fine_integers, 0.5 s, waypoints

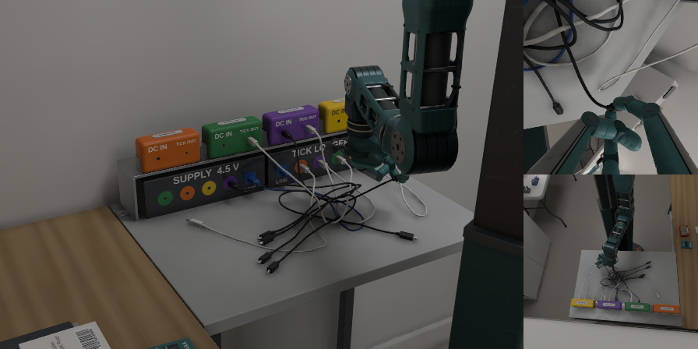R 232 -231 916, -24 -60 -76, -28 -71 65, 21, tips 0 30 107, 11 7 153, -11 7 152. Base. Camera -411 1004 1563, 57 -70 -43, -77 -63 0
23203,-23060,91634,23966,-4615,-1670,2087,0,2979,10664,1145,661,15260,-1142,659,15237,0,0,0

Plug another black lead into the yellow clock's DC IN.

25328,-25527,93319,23993,2345,943,592,0,2960,10600,-601,-308,14283,587,-400,14196,1,0,0
